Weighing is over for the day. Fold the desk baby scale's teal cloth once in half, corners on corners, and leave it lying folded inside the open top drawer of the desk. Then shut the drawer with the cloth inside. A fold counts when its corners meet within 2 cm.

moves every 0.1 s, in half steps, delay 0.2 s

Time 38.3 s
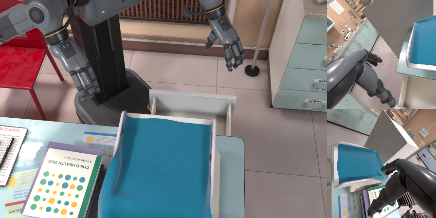C554 R438726438499600501562501422096t517487622i529606624m506607625r482607621e353728486 L544744478500600501438499578096t517513622i529394623m506393625r482393621e556719579

hold
L498500499
L492500497498500506500
L479502492496498514500
L466502486493496522500e497498493
L452500479491494530500e498498496
L440498476487492539500e496502491
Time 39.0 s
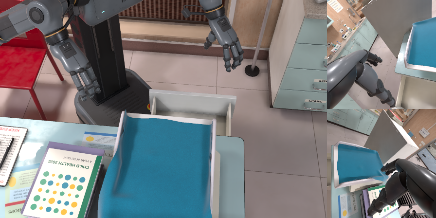C554 R438726438499600501562501422096t517487622i529606624m506607625r482607621e353728486 L542744477495600499437497578096t517513622i529394623m506393625r482393621e556720578

L428494471488488549500e494504487
L421486468489484559500e494506484
L413476466489480569500e494508484
L409464464493476578500e491510480
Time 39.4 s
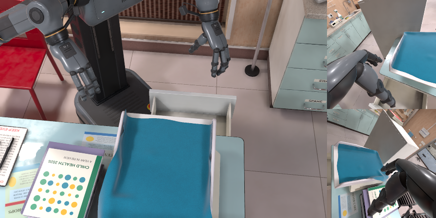C554 R438726438499600501562501422096t517487622i529606624m506607625r482607621e353728486 L528743471467594490435485574096t517513622i529394623m506393625r482393621e555720576

L411450460496472588500e492510483
L418438457501466595500e492510483
L430426453508462602500e490510482
L446420451517462608500e488514478
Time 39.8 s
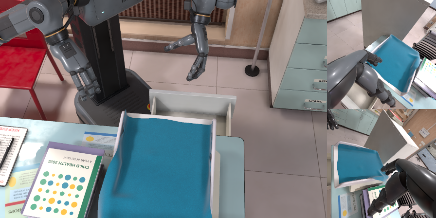C554 R438726438499600501562501422096t517487622i529606624m506607625r482607621e353728486 L507735462425561475440452564096t517513622i529394623m506393625r482393621e553721572

L468414446524458615500e486514474
L490414441531458619500e484510476
L511422438538458623500e487514480
L530426438539460625500e485518479
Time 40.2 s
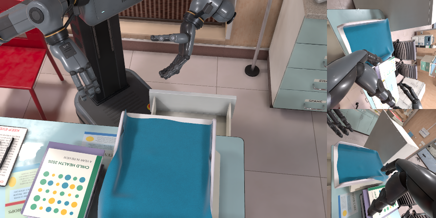C554 R438726438499600501562501422096t517487622i529606624m506607625r482607621e353728486 L494715450412496452480412542096t517513622i529394623m506393625r482393621e550723567

Re500498500 L546426442539464629500e487516483
Re499500502 L558438449537468628500e490516486
L571456452540470627500e490518489
L576482456544474628500e490520489
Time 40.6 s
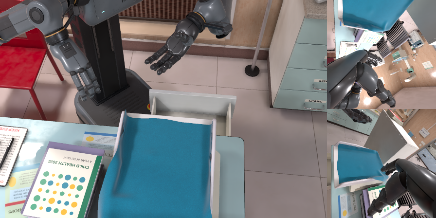C554 R438726438499600501562501422096t517487622i529606624m506607625r482607621e353728486 L501696436460451423557420521096t517513622i529394623m506393625r482393621e547725562

L576510458547476624500e493516488
L567536462547478620500e492518490
L555556466547482613500
L542572472547484608500
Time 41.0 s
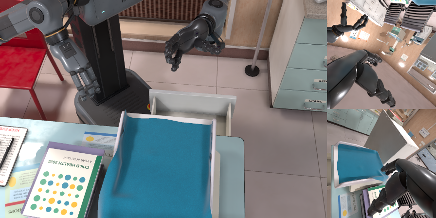C554 R438726438499600501562501422096t517487622i529606624m506607625r482607621e353727486 L519692425520472406597493522096t517513622i529394623m506393625r482393621e545728559

L530580479547484601500
L515584488545486593500
L502582494543486582500
L492576497539488572500
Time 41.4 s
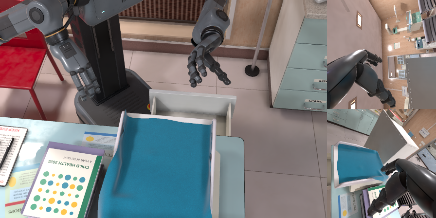C554 R438726438499600501562501422096t517487622i529606624m506607625r482607621e353727486 L530709419532530410572555543096t517513622i529394623m506393625r482393621e543731557

L487566501536490563500
L483558504531492553500
L484548506526492540500
L487538506521494530500
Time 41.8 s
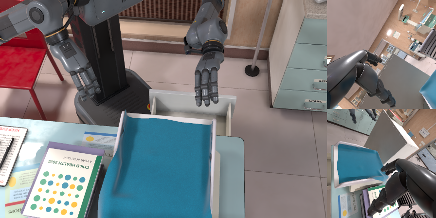C554 R438726438499600501562501422096t517487622i529606624m506607625r482607621e353727486 L528727419510567427530568567096t517513622i529394623m506393625r482393621e542733556

L490522505515496521500
L493512503509498513500
L497504501
hold
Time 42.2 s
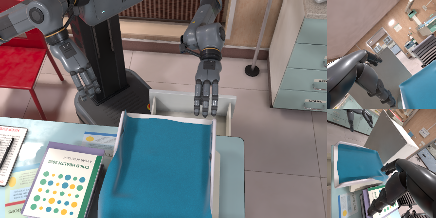C554 R438726438499600501562501422096t517487622i529606624m506607625r482607621e353727486 L524736420495579439510561578096t517513622i529394623m506393625r482393621e541735555

L500500500500500500500
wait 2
R500506500e501510498 L502506501e503502502
R500520500e501522498 L502518501e503514502
R500534500e500534500 L500532500e502532501
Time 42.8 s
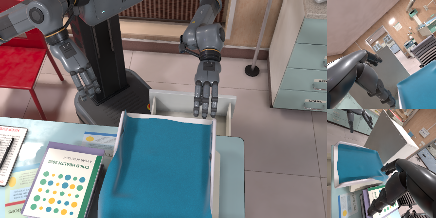C554 R438726438499600501562501422096t517487622i529606624m506607625r482607621e353727486 L524737420493580440509560579096t517513622i529394623m506393625r482393621e540735555

R500544500e500544500 L498544499e500544500
R500552500e500552500 L500554500e500552500
R500558500e497556501 L500560500e499556502
R502546501e499544502 L499546502e500544500
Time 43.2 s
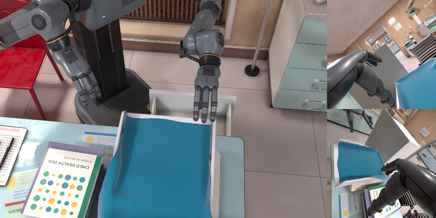C554 R438733438499600501562501422096t517487622i529606624m506607625r482607621e353735486 L524744420493580440509560579096t517513622i529394623m506393625r482393621e541741555

R501540503e500540500 L499538502e500540500
R499534502e500536500 L502532501e500534500
R500534500e500534500 L500534500e500534500
R500538500e500538500 L500538500e500538500
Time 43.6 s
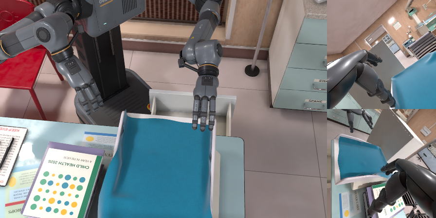C554 R438744438499600501562501422096t517487622i529606623m506607625r482607621e353745486 L524755420493580440509560579096t517513622i529394623m506393625r482393621e541751555

R500538500e500538500 L500538500e500540500
R500538500e500540500 L500538500e500540500
R499540502e500542500 L502540501e500542500
R500534500e500536500 L500534500e500538500
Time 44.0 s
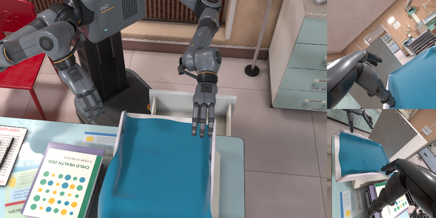C554 R438752438499600501562501422096t517487622i529606623m506607625r482607621e353753486 L524763420493580440509560579096t517513622i529394623m506393625r482393621e541760555

R500520500e501522498 L500522500e500526500
hold
hold
hold
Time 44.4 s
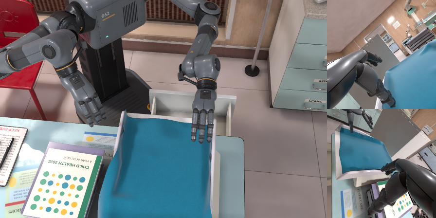C554 R438760438499600501562501422096t517487622i529606623m506607625r482607621e353761486 L524770420493580440509560579096t517513622i529394623m506393625r482393621e541767555

hold
R505504496498502499500 Lm500501500r500501500
R526508481492506495500t500506502i499494501m500494500r501494500 L498504496t500495502i499506501m500506500r501506500
R549510467482512491500t500511502i499489501m500488500r501488500 L498506492t500489502i499511501m500512500r501511500
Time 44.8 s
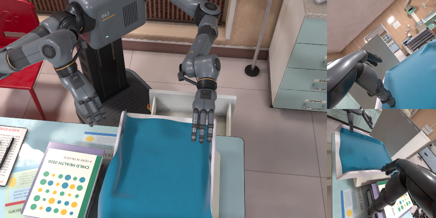C554 R438759438499600501562501422096t517487622i529606623m506607625r482607621e353761486 L524770420493580440509560579096t517513622i529394623m506393625r482393621e541767555

R562512459479516489500t500512501i499488501m500488500r501488500 L500506488i499512501m500512500r501512500
R563512457478516486500t500512500i499488500m500488500r501489500 L500506488t500489500i499512500m500512500r501512500
R561512456478516486500t500510500i499488500m500488500r501488500e526496478 L498506489t500490500i499512500m500512500r501512500
R563514457476516485500t500511500i499489500m500488500r501488500 L498506489t500490500i499511500m500512500r501512500
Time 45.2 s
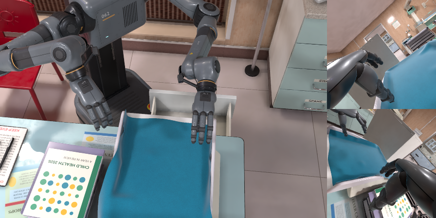C554 R447762432504599490556490418082t517498624i528595625m506596625r483596621e354755486 L524771419493580440509560579082t517503624i528405625m506404625r483404621e539767554

R566514456476516485500i500495500r501493500 L499508487t500489500i499510500m500511500r501511500
R566516456477516488500t500508500i500497500m500499500r500495500 L498506489t500490500i500505500m500505500r500505500
R565516458477516488500t500499500i500498500m500498500r500498500 L498506489t500500499i500501500m500501500r500503500
R562516459477516488500t500503500i500496500m500496500r500496500 L500506488t500491499i499507499m500504499
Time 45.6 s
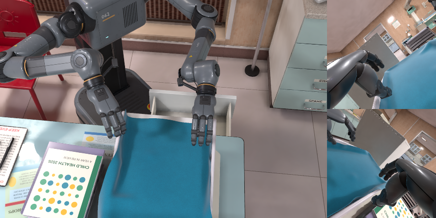C554 R461764422512596473544471415056t517510624i527582625m506582625r484582621e362759479 L523773416493580440509560579056t517491624i527419625m506419625r484419621e537767551

R547526459483512489500t500503500i500498500m500499500 L499512483t500498500i500501500m500502500
R529536462488508492500t501516498i499492499m500496499r500498500 L496520476t500493500i500504500m500503500
R511546464t500502500i500499500m500498500 L493526470t500501500i500497500m500499500
R497554467t500507499i500495500m500495500 L494530465i500498500
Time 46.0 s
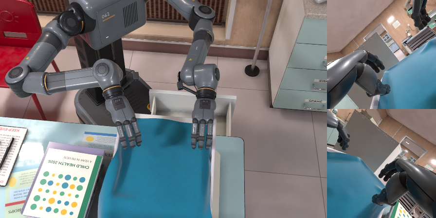C554 R473768412515589458531455416049t517514624i526579625m506580625r485579621e375768472 L523774413493580440509560579043t517483623i526425624m506423624r485421621e534767549

R492556469498500499500t499494500i500503500m500500501 L495532463m500499500
R492554471i500502500m500501500 L497532467
R496544481e495512504 L498528477
R498534489e496504502 L499526487
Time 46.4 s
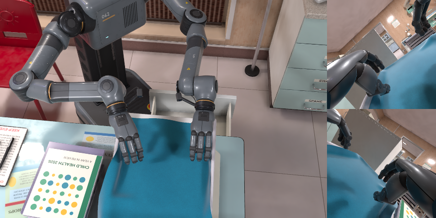C554 R474779405516588455529452417038t517521623i526575625m506576625r485578621e375774472 L522781406493580440509560579045t517484623i526422625m506422624r485422621e524766542

R499526497 L500524496
R500522500 L502522501
R502514501 L502514501
hold
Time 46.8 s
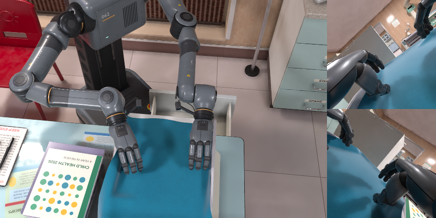C554 R473787402516588455529452417045t517516623i526578625m506578625r485578621e374776473 L521787402493580440509561579045t517484623i526422625m506422624r485422621e516765538

Rt500499501 Lt499504501
Lt499505501
Rt501498501 Lt499506501
hold
R499510497 Lt499507500
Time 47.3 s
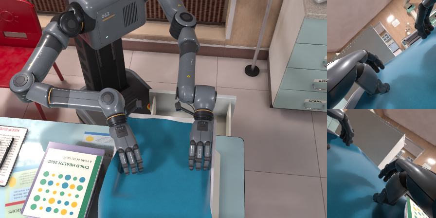C554 R473789402516588455529452417044t516517624i526578625m506578625r485578621e374777473 L521788403493580440509561579042t517481623i526422625m506422624r485422621e516766538

R499514497t501497500 Lt499508500
hold
Lt499508501
Rt500495500 Lt499508501
Rt500494500 Lt499509501
R507512497 L501508498
R523512505t500493501 L492508509t499510500
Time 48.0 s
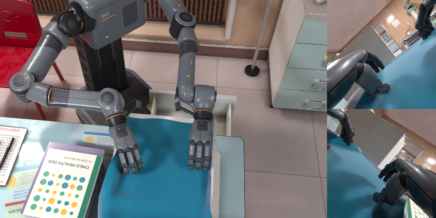C554 R473789402516588455529452417043t517518623i526578625m506578625r485578621e374777473 L521787403493579440509561579044t517482624i526422625m506422624r485422621e516766538

R542512512 L482512521e563524531
R552512519 L475514529t501509500e558532532
R551512521t501492501 L473514531e544536531
R546512525t501491501 L477512533
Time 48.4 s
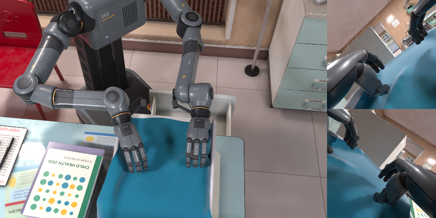C554 R479789404516588455529452417043t516518623i526578625m506578625r485578621e377778472 L519787406494580440509561579045t515483624i526422625m506422624r485422621e523768542

R540512530 L483512539
R529514547 L495512553
R518514561t502490500 L506512565t501510500
R511512569t502489500 L510512573t501511500
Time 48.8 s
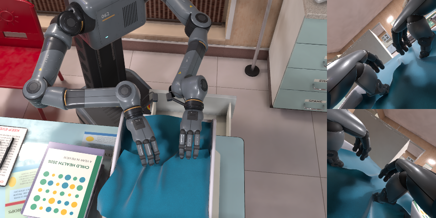C554 R487789411516588455529452417043t516518624i526578625m506578625r485578621e385781470 L514787414494579440509561579045t516483624i526422625m506422624r485422621e532775549

R511512569t502488500e504506500 L512512574
R511512569t501488500 L510512573t500511500
R511512569t500487500 L512510571
R511508561 L510506563t499511500
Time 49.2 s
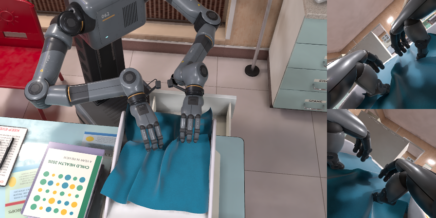C554 R489789425517587454529451418043t518518623i526578625m506578624r485578621e386783470 L516787430493579439509561579045t518483623i526422625m506422624r485422621e542783561

R508502548 L508500550
R504490527t499488501 L505488529t498510500
R501480510503504502500 L504478509504500500500
R492480502511512502500t500495500 L506480494514502497500t499502500
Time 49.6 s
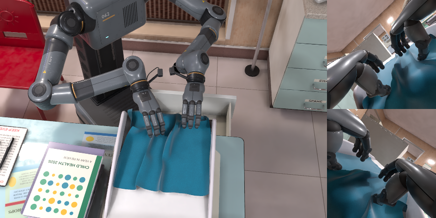C554 R491788437517588455529452417049t518513623i526578625m506578624r485578621e389785470 L517787442493579440509561579050t518488623i526422625m506422624r485422621e549786572

R485488502517520499500t500506500 L511490486522506495500t500493500
R480496502522526500500t500510500e525494494 L513498483527506496500t500491500
R478500500522526502500 L513500483528506494500e492430469
R478498500522526502500 L513498483528506494500t500496500e485432464
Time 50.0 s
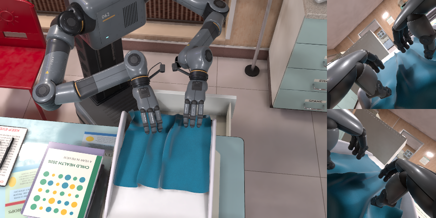C554 R489785438512592462520460411053t517508624i526578625m506578624r485578621e393784469 L519784441494586450512551585052t516490624i526422625m506422624r485422621e551777571

R478500500523528501500 L511498483527504496500
R480498502522526500500e522486495 L511500483528504494500
R482500503521526501500t500501500e494438487 L513502483529506495500
R480498502521526501500e479406484 L512500481529506495500
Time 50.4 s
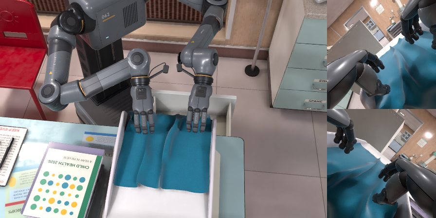C554 R484785439505597476500476403047t517515624i526578625m506578624r485578621e399784468 L522784438496595469517532593046t517485624i526422625m506422624r485422621e548763563

R477498499523528501500e480408490 L512500481528506494500
R477498499524526499500e486428496 L512500481528506494500
R479498499522524500500 L512500481525504494500
R486498500513516501500e494464501 L506500490515502495500
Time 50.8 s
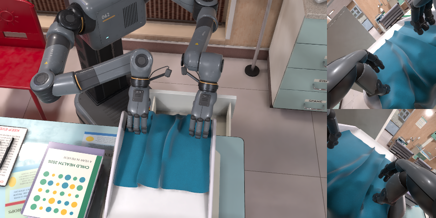C554 R479785439501600492480492402046t517515624i526578625m506578624r485578621e396768466 L525785434498600490523510597046t517485624i526422625m506422624r485422621e537756552

hold
L504500500500500500500
hold
L500500500
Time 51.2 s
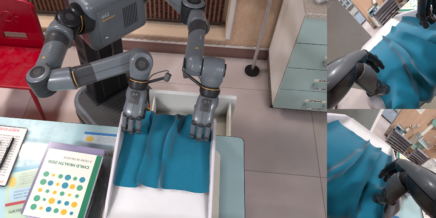C554 R476785439500600500471500404046t517515624i526578625m506578625r485578621e395760466 L526785433500600500525500597046t517485624i526422625m506422624r485422621e525752543

hold
hold
hold
hold
hold
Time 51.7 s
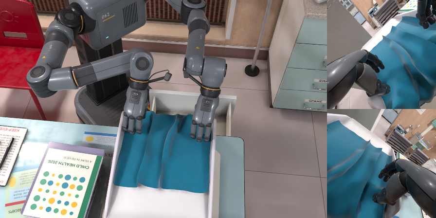C554 R476785439500600500471500404046t517515624i526578625m506578624r485578621e395760466 L526785433500600500525500597046t517485624i526422625m506422624r485422621e525752543

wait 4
R498520496500502500500e490496501 L499516502500502500500
R497536493e485490502 L500534504500506500500
R499536494500502500500e492492502 L500536504
R499528497e494494501 L499528502
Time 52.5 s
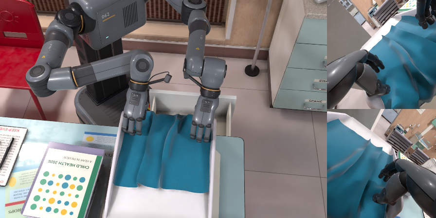C554 R476788439500600500470500405046t517515624i526578625m506578624r485578621e395759466 L526787433500600500526500597046t517485624i526422625m506422624r485422621e525752543

R500524500e494494501 L499522502
R499524502e494494501 L501522503
R500524500 L501524498t501500500
hold
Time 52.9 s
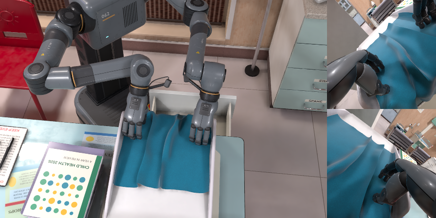C554 R476792439501600499470500405045t517516624i526578625m506578624r485578621e393757466 L526792434500600499528501596045t516483623i526422625m506422624r485422621e528755544

Rt499498500 L502522497i500501500
Rm500499501 Lt502502501
Rt499498500 Lt503502501
Rt499498500 Lm500500501
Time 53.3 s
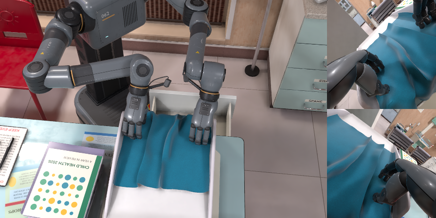C554 R476792439501600500470500405045t517517624i526578625m506578624r485578621e393757467 L526792434500600499528501596045t515483623i526422625m506422624r485422621e528756544

Rt499502500i500497500m500497500r500497500 Lt502499500i500503500m500502500r500503500
Rt499504500i500495500m500495500r500495500 Lt501496500i500505500m500505500r500505500
Rr500495500 Lr500505500
Rt500504500i500495500m500496500r500494500 Li500505500m500505500r500505500
Rt500504500i500495500m500496500r500495500 Lt501496500i500505500m500505500r500505500
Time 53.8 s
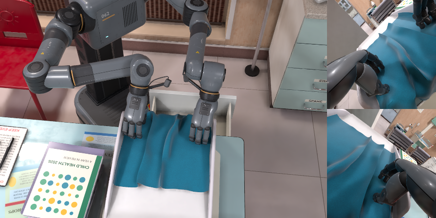C554 R476792439501600499470500405041t517517623i526575625m506575624r485575621e393757467 L526792434500600499528501596042t515483623i526424625m506425624r485425621e528756544

Ri500495500m500496500r500494500 Lm500505500r500505500
Rt500504500i500495500m500496500r500494500 Lt502495500i500505500m500505500r500505500
Rt500505500i499495500m500496501r501494500 Li500505500m500505500r500505500
Ri499495500m500496501r501494500 Lm500505500r500505500
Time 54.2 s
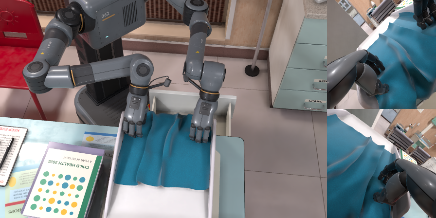C554 R476792439501600499470500405035t517518623i526571625m506570624r486568621e393757467 L526792434500600499528501596036t515482623i526428625m506431624r485431621e528756545

Rt500505500i499494500m500496500r501494500 Lt501494500i500505500m500505500r500505500
Rt500506500i499494500m500495500r501494500 Li500505500m500505500r500505500
Rt500506500i499494500m500495500r501494500 Lt501494500i500505500m500505500r500506500
Rt500507500i499494500r501494500 Lt501493500i500505500m500505500r500506500
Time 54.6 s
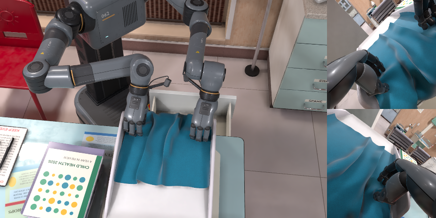C554 R476792439501600499470499405028t517520624i525565625m506565624r486560621e393757467 L526792434500600499528501596029t515480624i525432625m506437625r486437621e528756545

Rt500507500i499493500m500496501r501494499 Lt501493500i500505500m500505500r501506500
Rt500508500i499493500m500496501r501494499 Lt502492500i500505500m500505500r501506500
Rt500502499i499493499m500496500r501494500 Lt502491500i500505500m500505500r501506500
Ri499492499m500495500 Lt502491500i500505500m500505500r501506500
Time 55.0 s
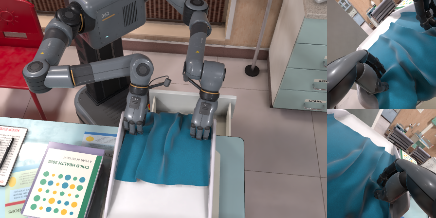C554 R476792439501600499470500405017t517524624i524558625m506559624r487553621e393757467 L526792434500600499528500596021t515478624i525438625m506443625r487445621e528756544

Ri499493499 Lt501490499i500505500m500505500r500505499
Rm500497501 Lt501488499i499505500m500506500
Ri500497499m500497501 Lt501488499i499505500
Rm500497501 Lt502490499i499506500
